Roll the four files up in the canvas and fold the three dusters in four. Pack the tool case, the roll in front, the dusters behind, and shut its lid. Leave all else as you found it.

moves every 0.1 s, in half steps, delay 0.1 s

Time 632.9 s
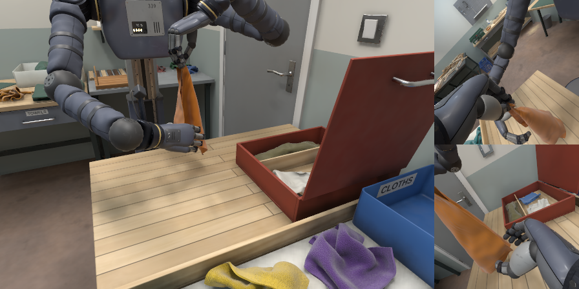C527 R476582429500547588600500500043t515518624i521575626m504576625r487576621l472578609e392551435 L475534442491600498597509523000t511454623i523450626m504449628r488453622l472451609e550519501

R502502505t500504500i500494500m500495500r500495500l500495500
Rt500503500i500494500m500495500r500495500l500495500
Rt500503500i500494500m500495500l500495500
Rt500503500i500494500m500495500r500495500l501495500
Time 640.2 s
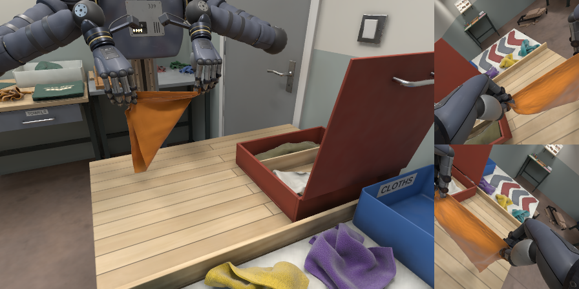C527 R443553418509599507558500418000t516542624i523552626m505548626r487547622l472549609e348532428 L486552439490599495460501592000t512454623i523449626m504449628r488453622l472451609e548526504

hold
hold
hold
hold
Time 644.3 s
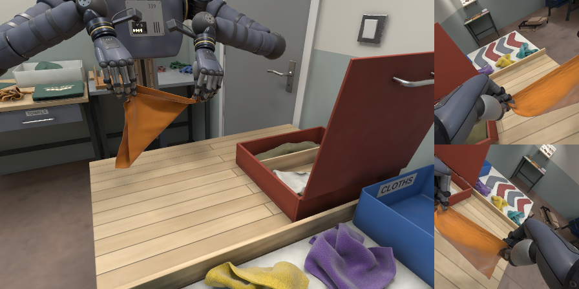C527 R444547419508600503557498418000t516542624i523552626m505548626r487547622l472549609e352531426 L485559438473595487457500590000t511454623i523450626m501450627r488453622l472451609e551533516

R509478505496502498500 L495526497488500523500
R511478506 L492526498490500524500
R512480507498500499500 L492526498490500524500i496522489e504514543
R513480505496500498500 L491526495487500525500
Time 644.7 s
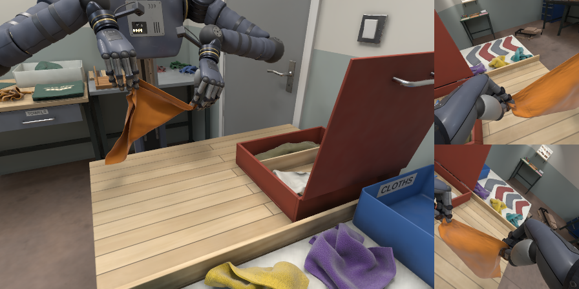C527 R446543420509600502556496417000t516542624i523552626m505548626r487547622l472549609e356529424 L483564437457588480457500590000t511454623i523450626m501450627r488453622l472451609e552537525

R512482507 L489524494487500525500
R513482509497502501500 L488524496489500526500
R514482507497502501500 L487524495489500526500
R516484508496500498500 L488524493487500525500
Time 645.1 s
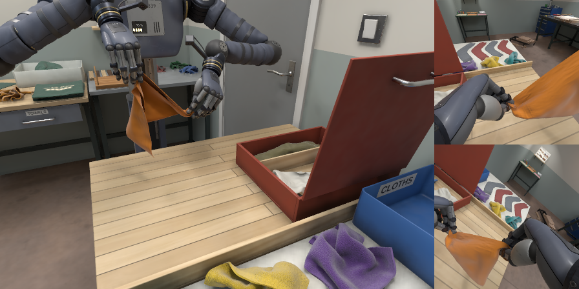C527 R449539421510600499555494417000t516542624i523552626m505548626r487547622l472549609e361528422 L480569436442577473457500590000t510454622i522449626m501450628r488453622l472451609e551542533

R516484508496500498500 L488522493488500523500
R516484508 L487520495491500522500
R515486506498502499500 L485518494491500522500
R514488507 L486518493490500519500
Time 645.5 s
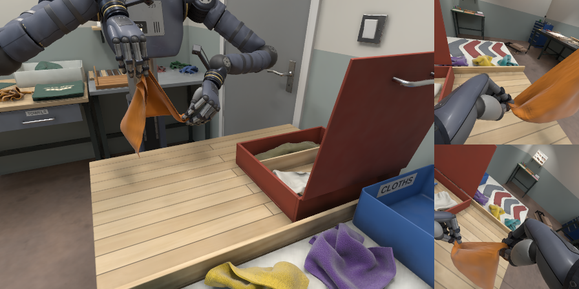C527 R452536423511599497555492417000t516542624i523552626m505548626r487547622l472549609e366527421 L476573434430563467457500590000t510454622i522450626m501450628r488453622l472451609e548547538

R512490507498502499500 L487516495491500518500
R512490507496500498500 L488514496493500517500
R511490506e514484494 L489512494494498515500
R511492506498500499500e509478491 L490512497494498511500
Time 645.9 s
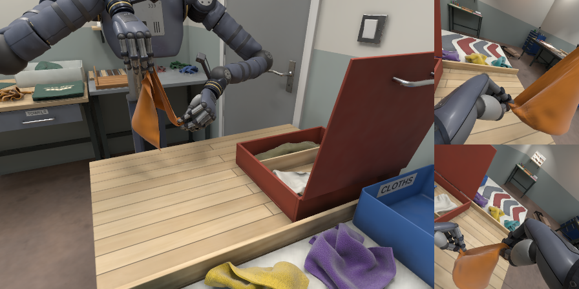C527 R455534424511599495554490417000t516542624i523552626m505548626r487547622l472549609e370526420 L473575433422551463458500591000t510454622i522450626m501450628r488453622l472451609e544552540

L494508499497500505500
hold
hold
hold
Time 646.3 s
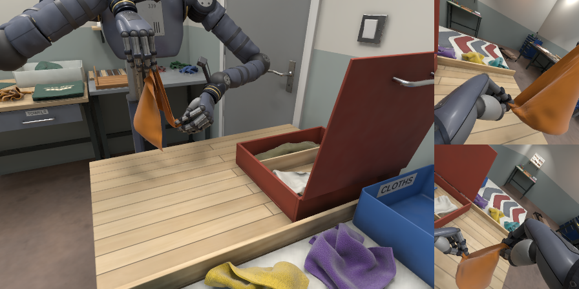C527 R456534425511599495554489417000t516542624i523552626m505548626r487547622l472549609e371524419 L472576432420547462457501591000t510454622i522450626m501450628r488453622l472451609e543553541

hold
hold
hold
L502504501502500501500t508474486i497518491m504509494r499497500l499498500
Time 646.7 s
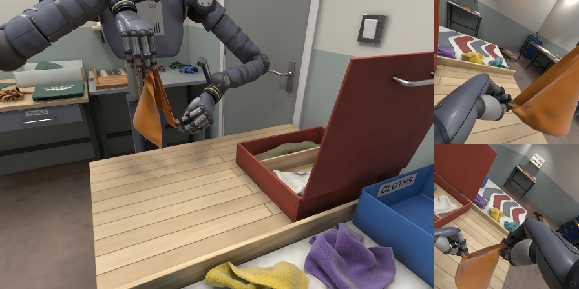C527 R456534425511599495554489417000t516542624i523552626m505548626r487547622l472549609e371524419 L472576432420547462457501590000t510454622i522450626m501450628r488453622l472451609e543553541

Lt506496497i499498500m502495499r499490501l498489502
Lt505523502i500478501m501478499r499473501l498477501
Lt505529502i499473500m499475497r499473500l500475500
Lt506535502i498474498m501478497r501479499l501483499
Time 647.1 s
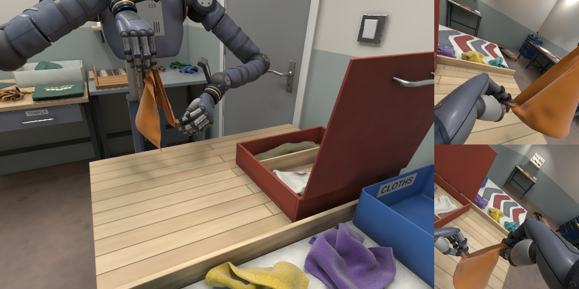C527 R456533425512599495554489417000t516542624i523552626m505548626r487547622l472549609e371524419 L472576433420546462457500591008t513462623i522440627m503437627r487436623l470436611e543553541

Lt501518500i499486498m501489498l501491499
Lt500506500i499496500m501497500l502494499
R500500500 Li500500501
hold
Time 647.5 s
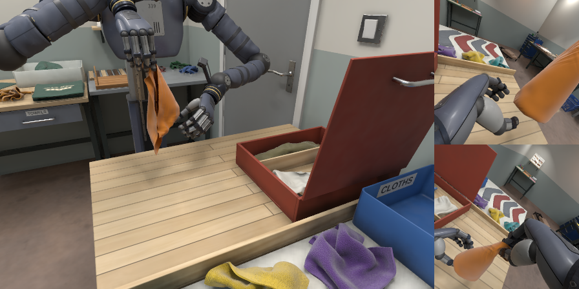C527 R456533425512599495554489417000t516542624i523552626m505548626r487547622l472549609e371524419 L472576433420547462457500590050t515486624i521421625m504421625r488422622l472421610e543553541

hold
hold
L502498501
L506500501
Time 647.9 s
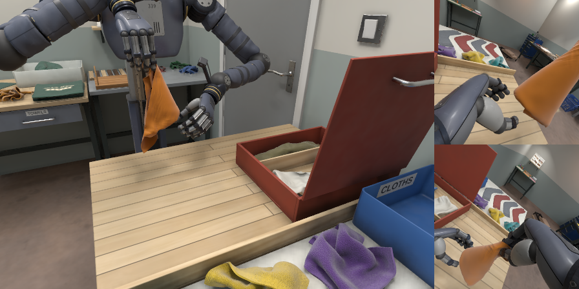C527 R456533425512599495554489417000t516542624i523552626m505548626r487547622l472549609e371524419 L472576433420547462457500590048t515485624i521421626m504422625r488421622l473420609e543553541

L510502503
L514502507
L519502510
L527504512
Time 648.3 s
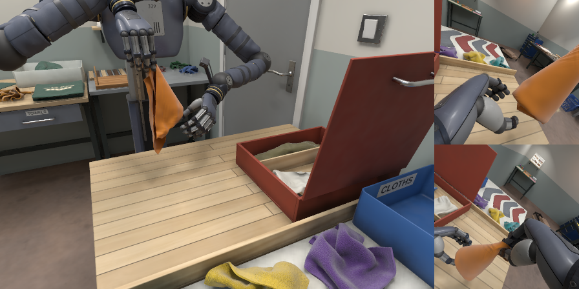C527 R456533425512599495554489417000t516542624i523552626m505548626r487547622l472549609e371524419 L475577434420547462457500590048t515485624i521421626m504422625r488421622l473420609e545551543

L535506516
L538506518
L540506519
L540506519
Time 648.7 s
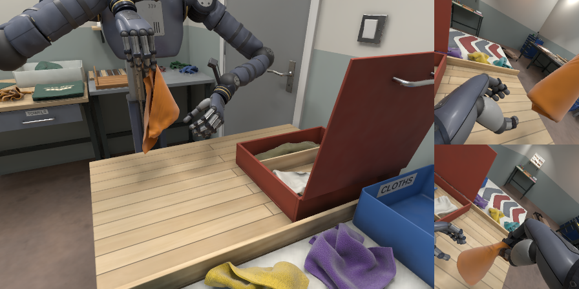C527 R456533425512599495554489417000t516542624i523552626m505548626r487547622l472549609e371524419 L482578437420547462457500590048t515485624i521421626m504422625r488421622l473420609e549546548

L538506518
L533506515
L526504511
L516504508
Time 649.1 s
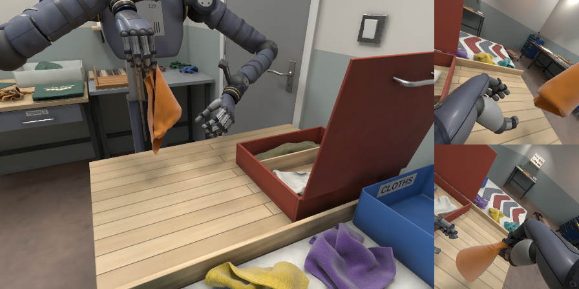C527 R456533425512599495554489417000t516542624i523552626m505548626r487547622l472549609e371524419 L491579441420547462457500590048t515485624i521421626m504422625r488421622l473420609e553540551

L507502504
hold
hold
hold
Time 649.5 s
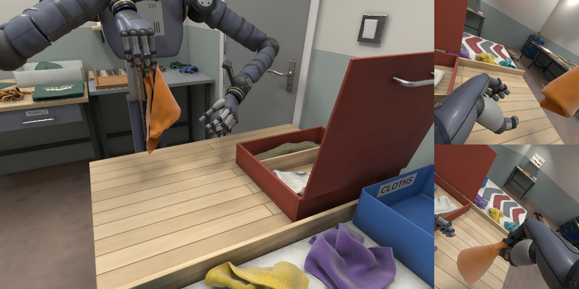C527 R456533425512599495554489417000t516542624i523552626m505548626r487547622l472549609e371524419 L491579441420547462457500590048t515485624i521421626m504422625r488421622l473420609e553539552

hold
hold
hold
hold
